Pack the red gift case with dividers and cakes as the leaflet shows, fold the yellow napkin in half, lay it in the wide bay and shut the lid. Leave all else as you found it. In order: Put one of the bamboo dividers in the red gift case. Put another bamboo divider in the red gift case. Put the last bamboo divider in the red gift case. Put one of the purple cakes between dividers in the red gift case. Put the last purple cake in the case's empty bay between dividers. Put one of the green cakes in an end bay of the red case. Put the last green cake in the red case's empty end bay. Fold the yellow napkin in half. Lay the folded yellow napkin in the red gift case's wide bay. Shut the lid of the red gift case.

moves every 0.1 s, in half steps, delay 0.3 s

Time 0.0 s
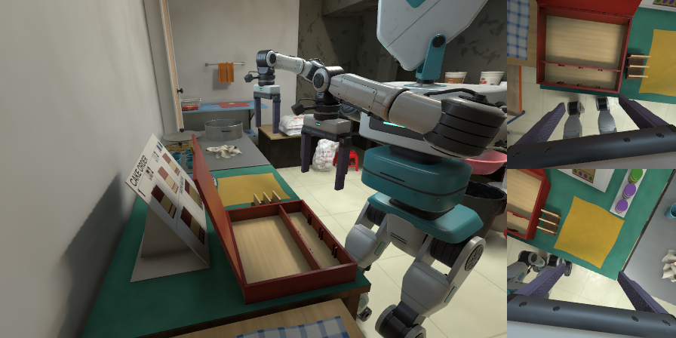C522 R510563507500600500453500588128e566508555 L545577413500600500453500588128e582525349

hold
R500494500 L500494500
R500482500e500482500 L500480500e500482500
R500466500e500464500 L500464500e500464500
R500454500e500456500 L500454500e500454500
R500450500e500456498 L500452500e500454502
R500456500e500460498 L500456500e500460502
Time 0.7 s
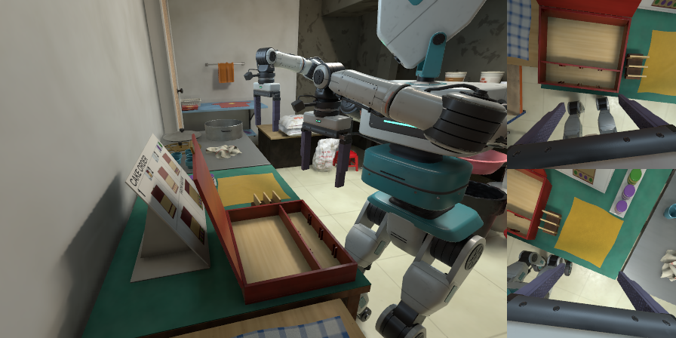C522 R510558507500600500453500588128e566504555 L545572413500600500453500588128e582521349

R500464500e500464500 L500466500e500466500
R500476500e500468502 L500476500e500470498
R500490500e499482504 Le500482498
hold
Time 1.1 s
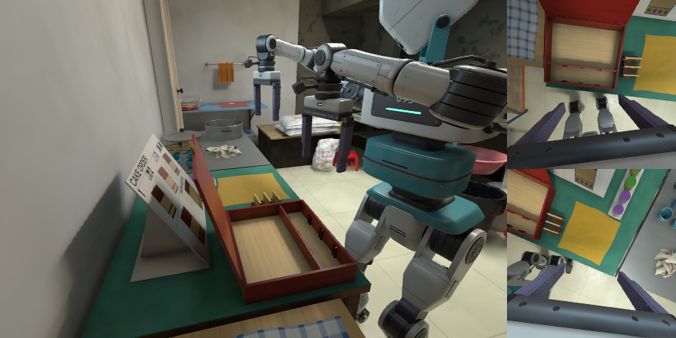C522 R510548507500600500453500588128e566495555 L545563413500600500453500588128e582512350

hold
hold
hold
hold
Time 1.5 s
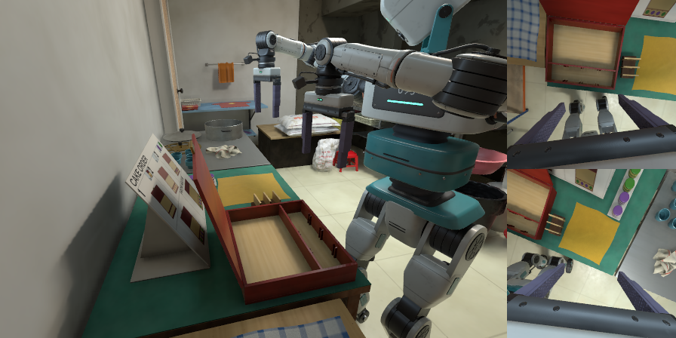C522 R510547507500600500453500588128e566492556 L545562413500600500453500588128e582510349

R500502500
R500506500498500500500
R500512498494498499500
R501518494492496499500
R499522492491496496500
R500528490489494496500e494532509
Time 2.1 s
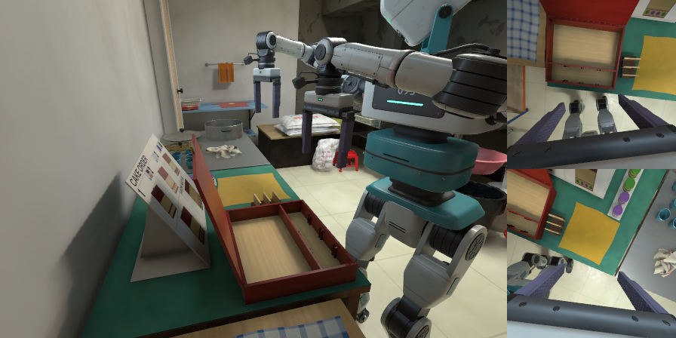C522 R511548507500600499452501588128e567494556 L545561413500600500453500588128e582509349

R501534484489492496500e492540511
R502538476486490498500e490542508
R502540468484486497500e488546508
R503542460482484497500e481550503
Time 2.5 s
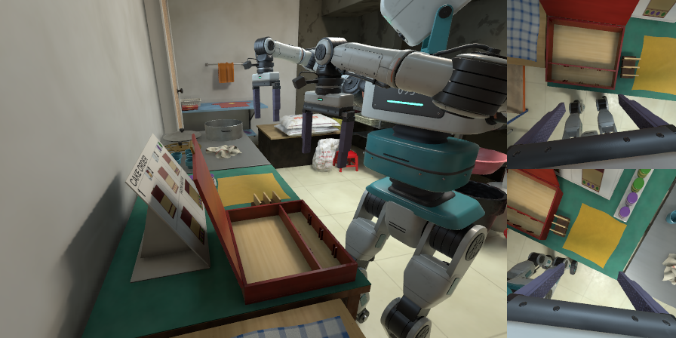C522 R511554505503600491449510585128e565501558 L545561413500600500453500588128e582509349

R503544452483482495500e478550500
R504544442484478497500e470550495 L500500500
R506542432484474499500e465548490
R509538424484470499500e460542483
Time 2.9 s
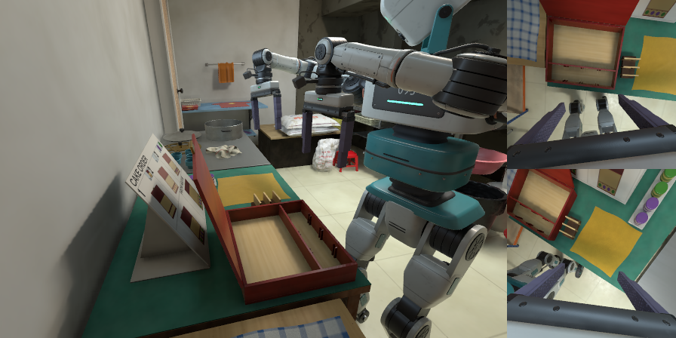C522 R511563497507597479440521577128e562511559 L545561413500600500453500588128e582509349

R512534421486468499500e456536476
R513530417487466502500e452530471 Le502498500
R517526416489464504500e451520465 Le502500500
R519520418493462507500e449510465
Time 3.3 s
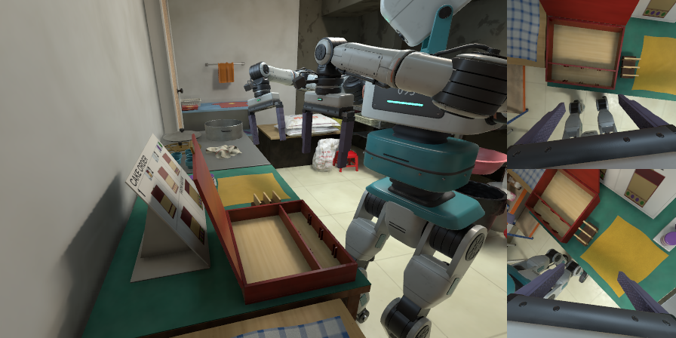C522 R513572481514594470426531560128e552521555 L545561413500600500453500588128e582509349

R520516424494462509500e449502458
R521516431498462510500e453492457 Le500500500
R519514440500462512500e455482455 Le500500500
R517512448502464513500e461472456 Le500500500
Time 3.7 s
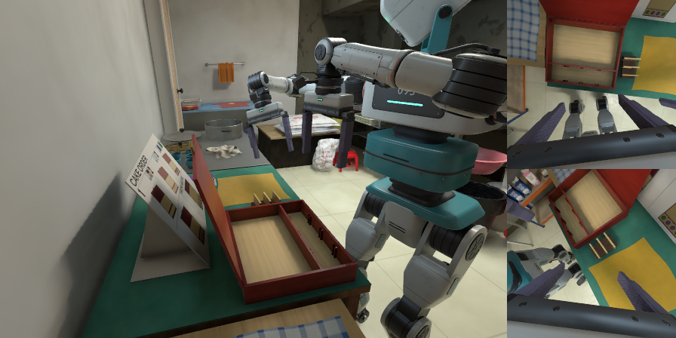C522 R516577463520593468411531534128e541524546 L545561413500600500453500588128e582509349

R513510460506466513500e465466455
R509510471507468516500e471458456
R504508480509470516500e477456459
R500506490510474514500e484458467
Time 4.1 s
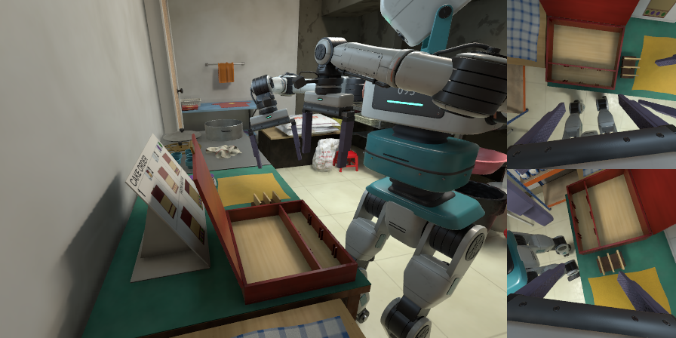C522 R520581450520595475403522507128e532518536 L545561413500600500453500588128e582509349

R494506497510478514500e489458470
R491504503512480514500e493454470
R491502506512482514500e497456473
R488502508510486512500e500462480
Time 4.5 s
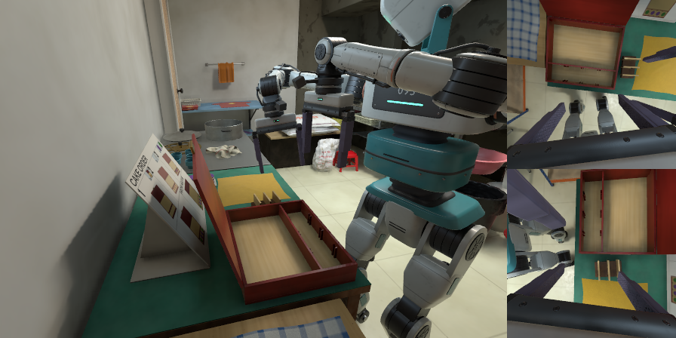C522 R521582446513598486402511486128e528509528 L545561413500600500453500588128e582509349

R488500510508490510500e501468482
R488498510507492507500e502474486
R491498506505494507500e502480490
R493500505503496505500e501486492
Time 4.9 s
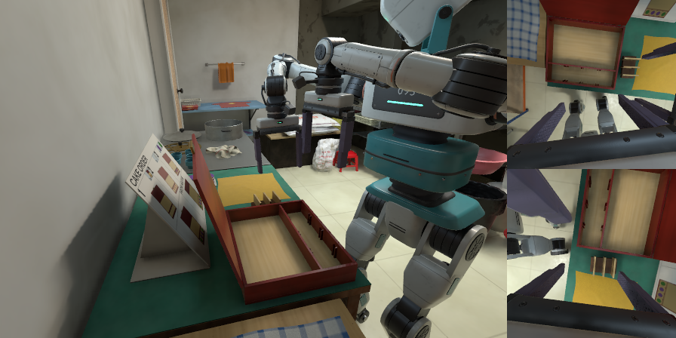C522 R518583448504600496403503475128e527500523 L545561413500600500453500588128e582509349

R497500504
R498500500502500500500
R500500500
hold
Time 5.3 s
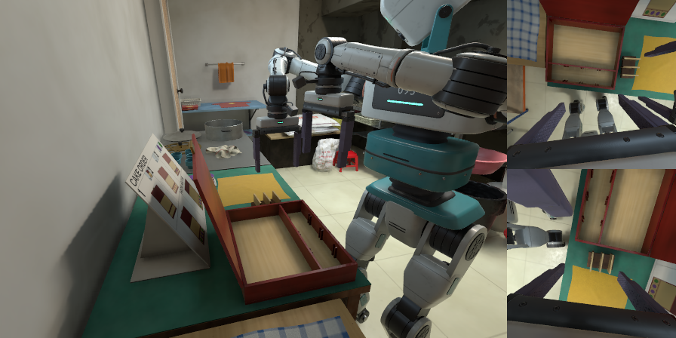C522 R516583449500600500404500470128e528497522 L545561413500600500453500588128e582509349

hold
R477494506500500500460e498518510 L510474492500500500460e512468492
R453494514500500500460e497526516 L526450480500500500460e528436479
R451526524498500500460e499528516 L554460457500500500460e546444449
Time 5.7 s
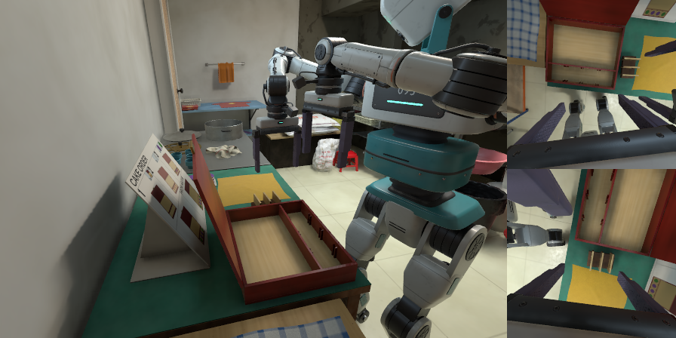C522 R516583449500600500404500471128e527497521 L545561413500600500453500588128e582509349

R465562526 L583484436500500500460e561478422
R509574504500500502460 L597498424500500498460e568500413
R551566479500500502460e485524481 L601500423500500498460
R551556475500500502460e483530479 L604500421500500498460
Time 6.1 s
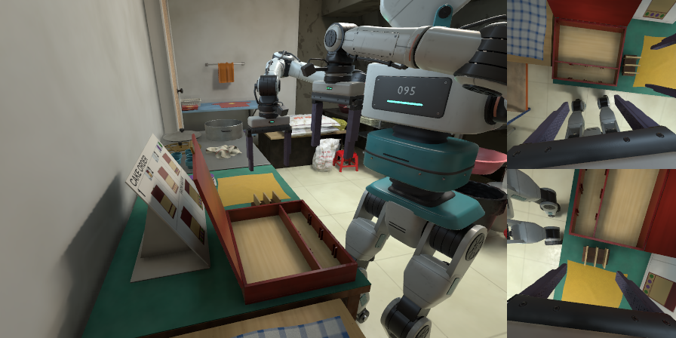C522 R508586453501600499404500471096e527503524 L553554406499600500453500588089e592499338

R529546483500500500476e485528479 L602504421498500498473
R512526490 L595510426
L585518434
L563530452
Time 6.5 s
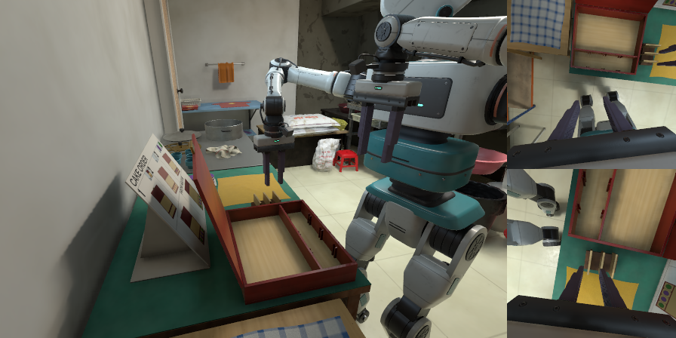C522 R516600450500600500404500470024e524509520 L575554388499600500453499588048e611502320

L538536472
L517524487
L505508495500500498500
hold
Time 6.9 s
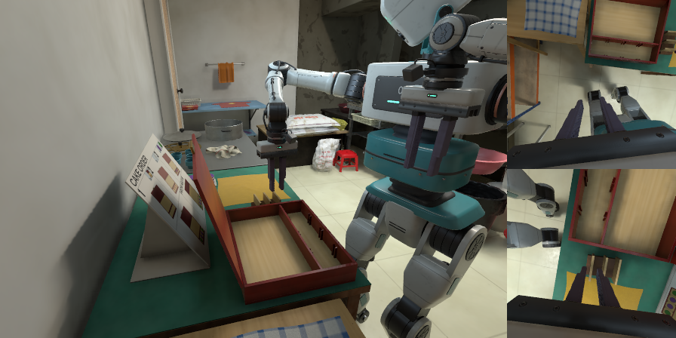C522 R516602449500600500404500470024e523509520 L591559376499600500453499588040e627508310

hold
hold
hold
R500522502
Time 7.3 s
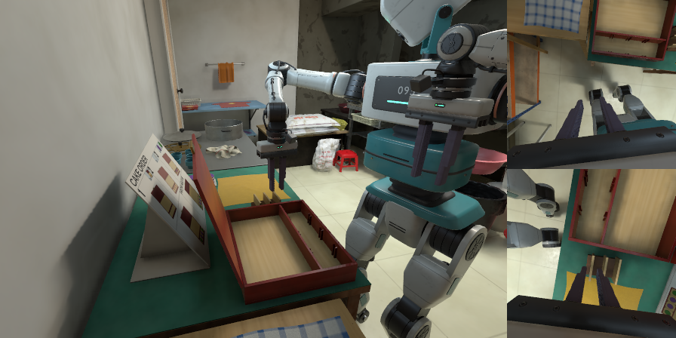C522 R516602449500600500404500470024e523509520 L593561375500600500453500588040e628509310

R500542502
R500548500
R500540500
R500522500
R500506500
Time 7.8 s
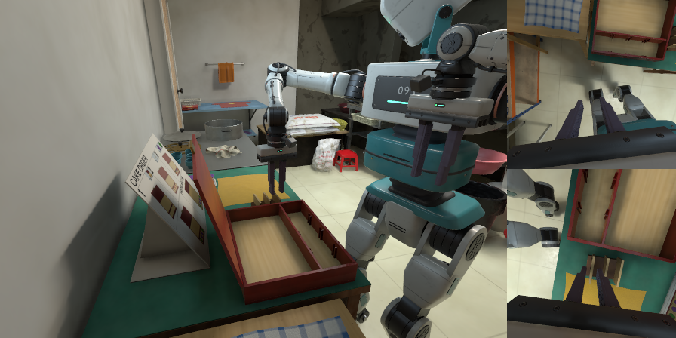C522 R516608449500600500404500470024e522512518 L593561375500600500453500588040e628509310

hold
R500500500500498500476
hold
hold
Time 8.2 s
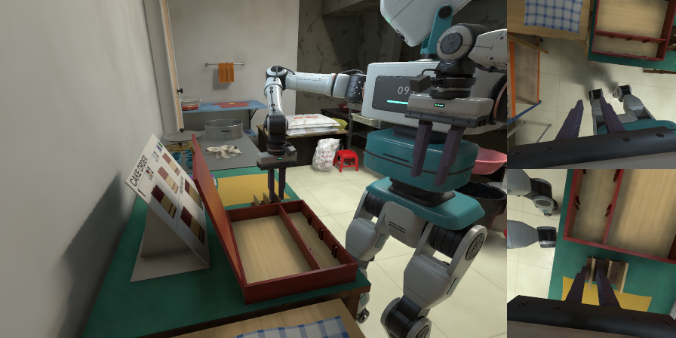C522 R516613449500600500404500470024e522514518 L593561375500600500453500588040e628509310

hold
hold
hold
hold
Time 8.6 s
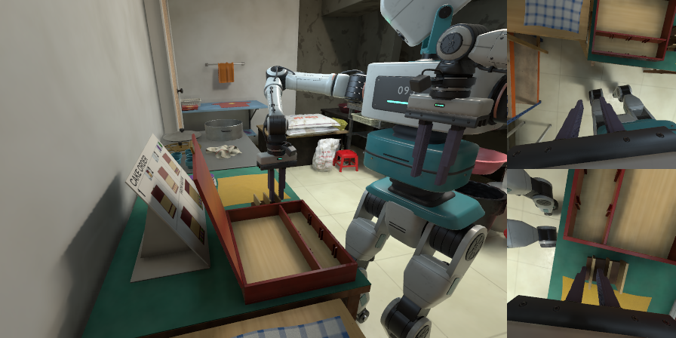C522 R516613449500600500405500470005e522514518 L593561375500600500453500588040e628509310

hold
R500472500
R500442498500502500500e508472512
R501424496500510500500e510464510
R502420486500518500500
R512422457500538502500
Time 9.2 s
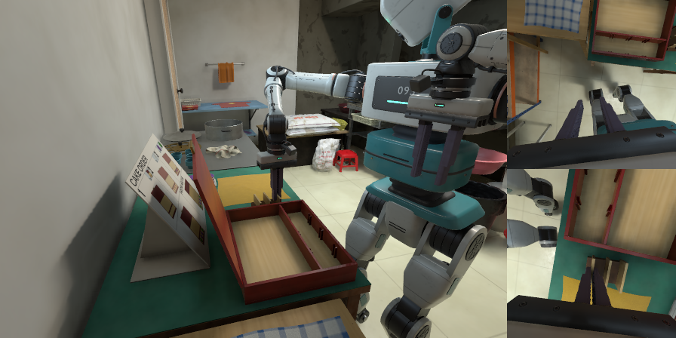C522 R516608449500600499405500470005e523511519 L593561375500600500453500588040e628509310

R519428426498556502500
R525444405498562502500e485458416
R529462395496564501500e487460400 L500500500
R532476390496566501500e493468393
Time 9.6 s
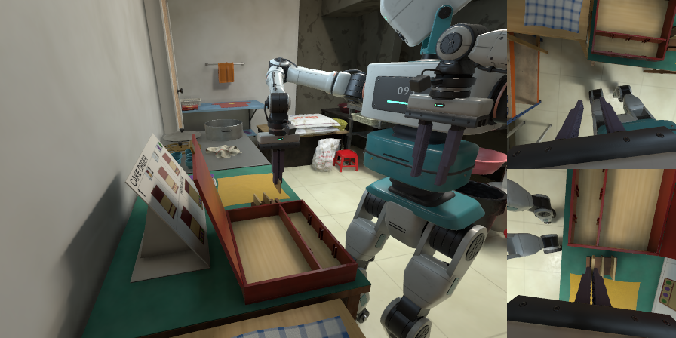C522 R518591443498600499400498492005e522503514 L593561375500600500453500588040e628509310

R534486388496566501500e500476388
R540500389496566501500e506484387
R546510392493566503500e514492387
R545520394493566503500e522500388
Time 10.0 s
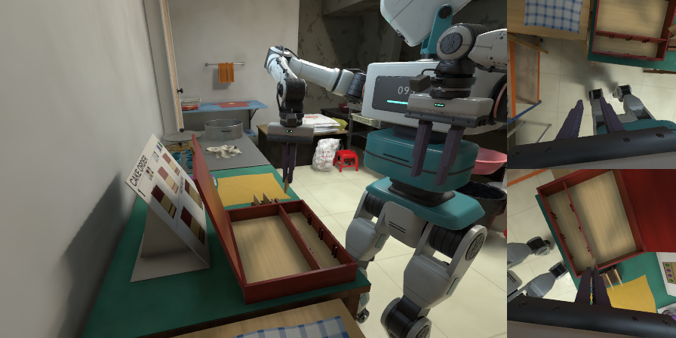C522 R524583419496600498409497541005e521495489 L593561375500600500453500588040e628509310

R543530398496564501500e530510390
R535542407496560501500e532520398
R527548419495556503500e532526414
R516546444496544501500e523528439
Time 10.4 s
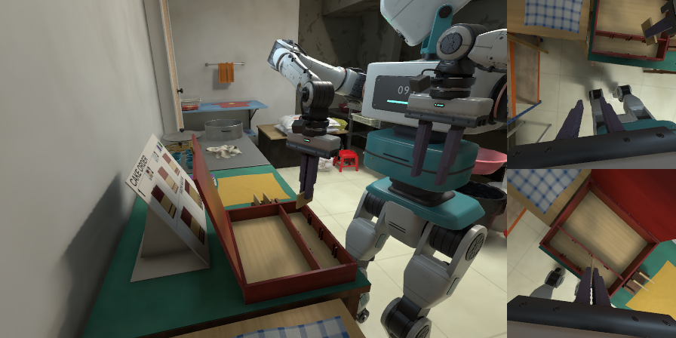C522 R534586395493600498440498580005e526495463 L593561375500600500453500588040e628509310

R508542469496530501500
R502526488498516502500
hold
R498500500
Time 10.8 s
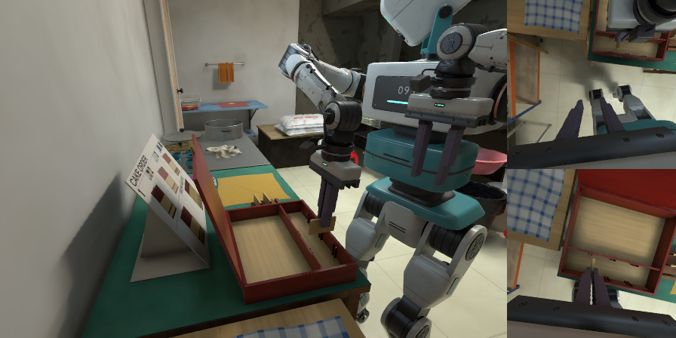C522 R540596380492600499474499596005e531501448 L593561375500600500453500588040e628509310

hold
R500502502
R500510502
R500518500500498500500
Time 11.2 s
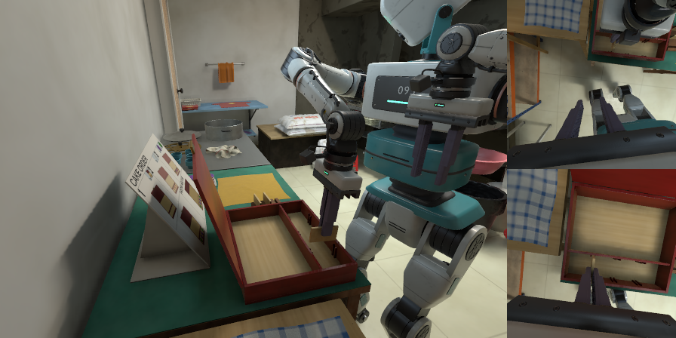C522 R540598379491600498478500598005e531501447 L593561375500600500453500588040e628509310

R504520501
R508518501
R506516501
R502516500500500498500
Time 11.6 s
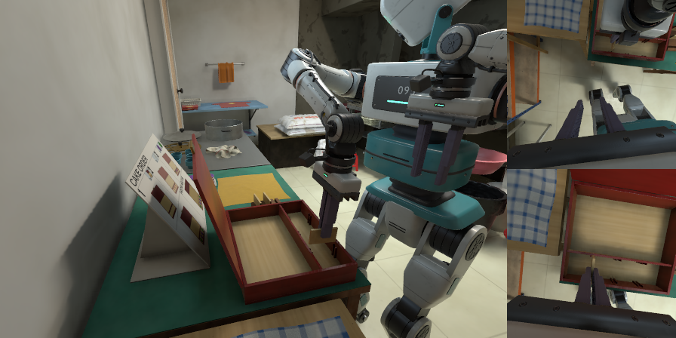C522 R540601379491600499477499597005e531503447 L593561375500600500453500588040e628509310

R498524500501500492500
R496532499502500488500
R496532499502500488500
R496528499501500492500
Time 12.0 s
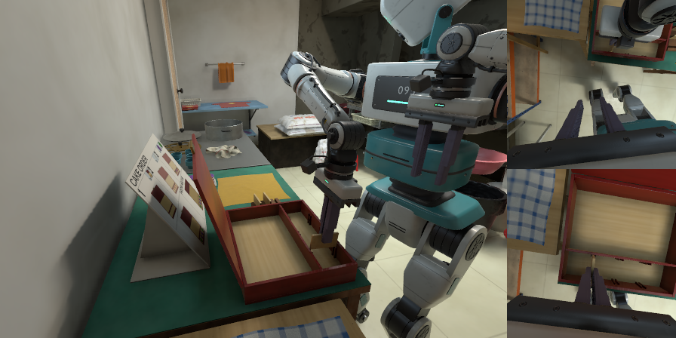C522 R541604379492600499477499597005e531507446 L593561375500600500453500588040e628509310

R498520500
R500514500
hold
hold
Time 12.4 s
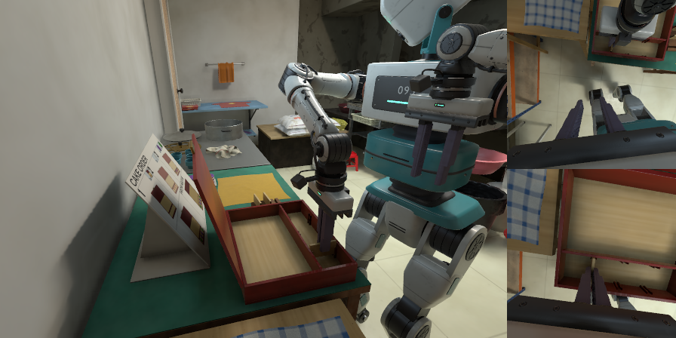C522 R540611379500600500477500597005e529513446 L593561375500600500453500588040e628509310

R498502500500500500519
Re502494498
hold
hold
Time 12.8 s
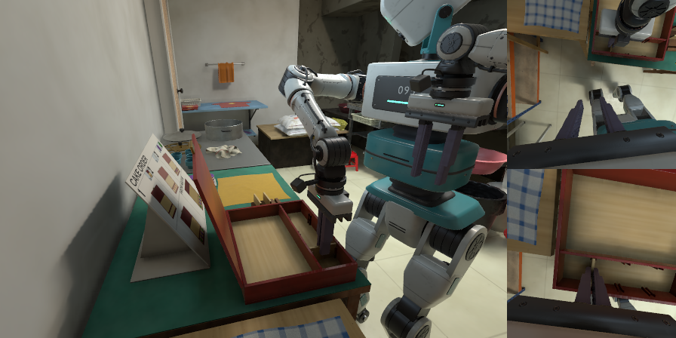C522 R540612379500600500477500597005e529513446 L593561375500600500453500588040e628509310

hold
hold
hold
hold
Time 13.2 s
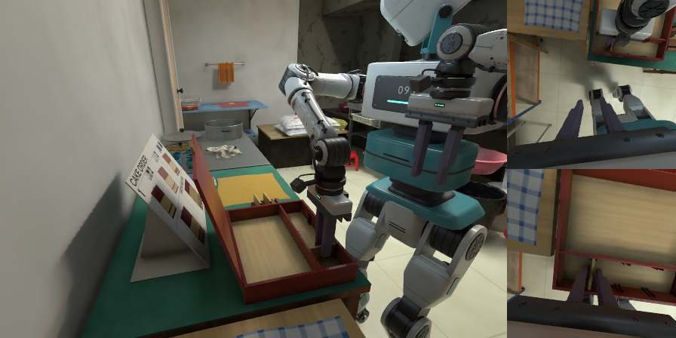C522 R540612379500600500477500597024e530513446 L593561375500600500453500588040e628509310

R500470500
R499440504500502500500
R493424517500518500500
R483426536500536500500e488444545
R468450567500552500500e480446566
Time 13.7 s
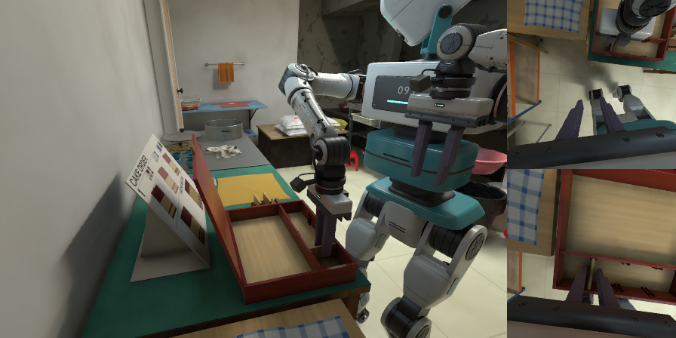C522 R540608379500600500477500597024e529509447 L593561375500600500453500588040e628509310

R452480597502562498500e472460588
R446496610500564498500e472472599
R446502610500564500500e478476602
R448502610502564500500e486480599
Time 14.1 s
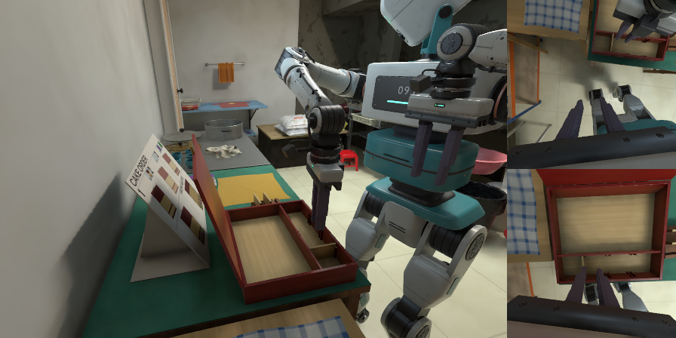C522 R535595390499600500508501600024e525498462 L593561375500600500453500588040e628509310

R448500610502564498500e487496605
R448502610502564498500e487520618
R446506610502564500500e493536617
R449516605502562500500e503540608
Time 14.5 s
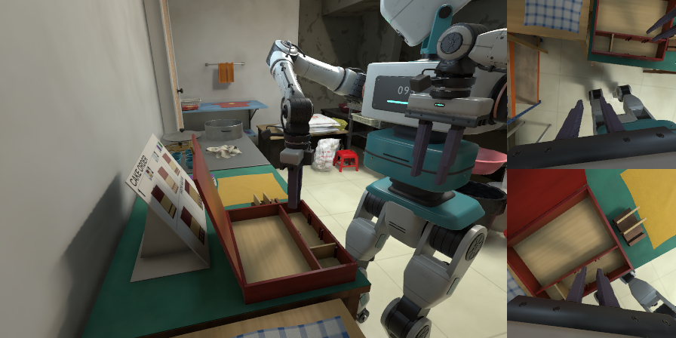C522 R523595415500600499555501583024e521494486 L593561375500600500453500588040e628509310

R455522592502556500500e508538591
R468530567502544500500
R481534539502530500500e503528531
R491522517502516500500
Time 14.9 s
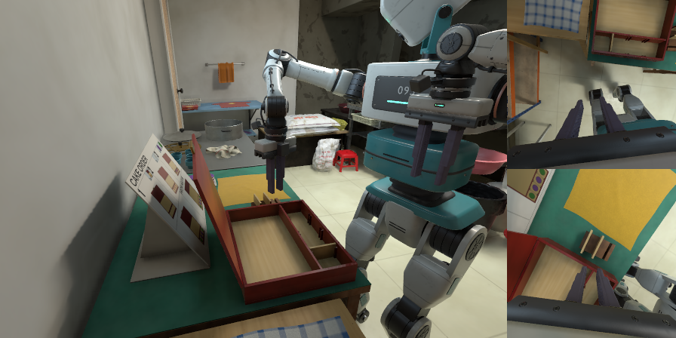C522 R511597439500600499588500548024e521503511 L593561375500600500453500588040e628509310

hold
R500500500
R500500500
R500504500
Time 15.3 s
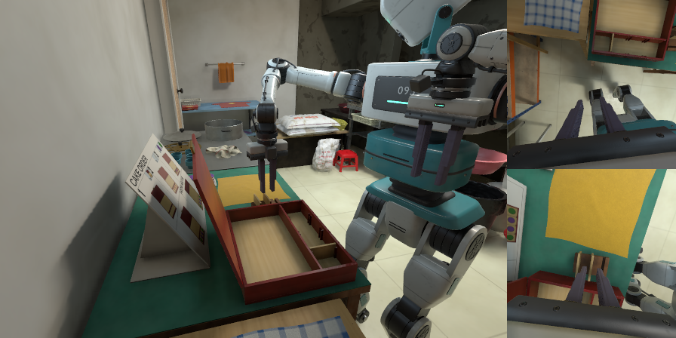C522 R508603447500600500596500530024e522507515 L593561375500600500453500588040e628509310

R498522500
R498540500e494526499
R500544498e494534501
R500538500e494528497
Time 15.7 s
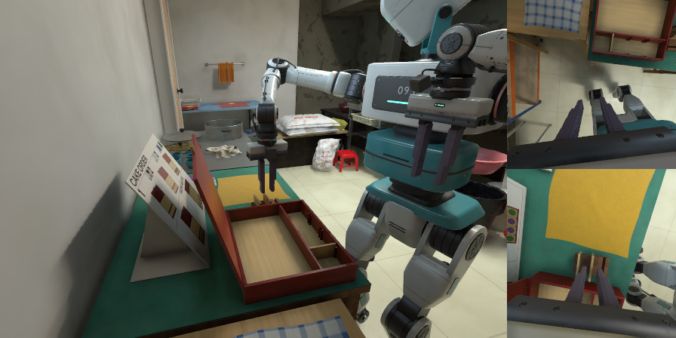C522 R508605447500600500595500530024e521508514 L593561375500600500453500588040e628509310

R500522500
hold
hold
R500500500498500500476
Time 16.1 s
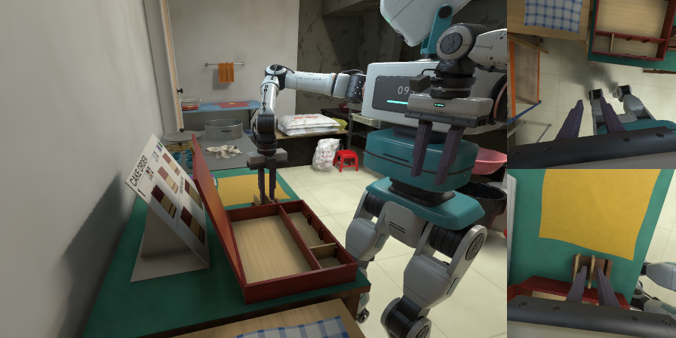C522 R508612447500600501595500530024e520513513 L593561375500600500453500588040e628508310

hold
hold
hold
hold
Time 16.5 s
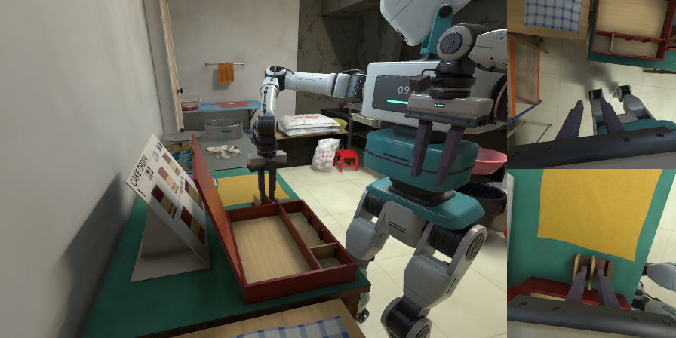C522 R508613447500600500595500530024e520513514 L593561375500600500453500588040e628508310

hold
hold
hold
R500472500
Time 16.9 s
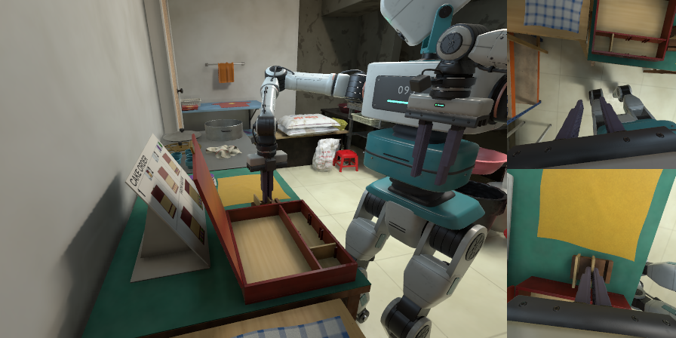C522 R508613447500600500595500530005e520513514 L593561375500600500453500588040e628508310

R500440500500498500500
R501422496502488500500
R504416489502474502500
R514416466502456502500e502458478
R525422439504440503500
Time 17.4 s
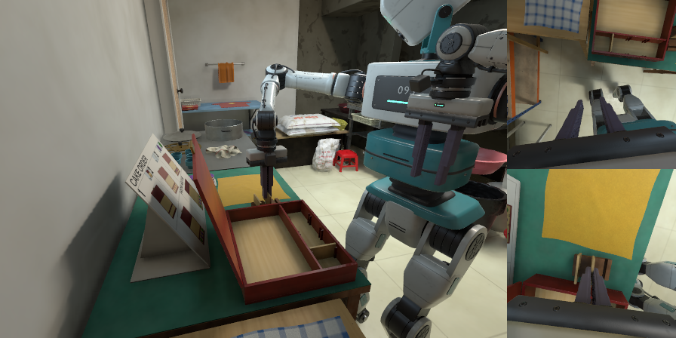C522 R508604446500600499595500532005e522509516 L593561375500600500453500588040e628508310

R536440421504434503500
R548462413504434503500
R556482413501434504500
R563498412499434504500e495490412
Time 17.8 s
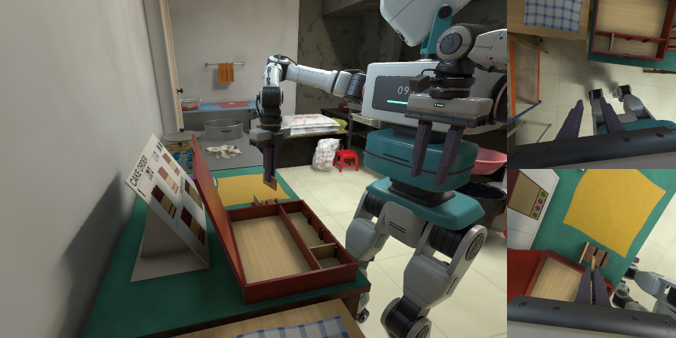C522 R512586437497600501577501564005e521501507 L593561375500600500453500588040e628509310

R563516412502434502500e499498406
R558528413502434502500e504508401
R547544417499436504500
R537554427500442502500
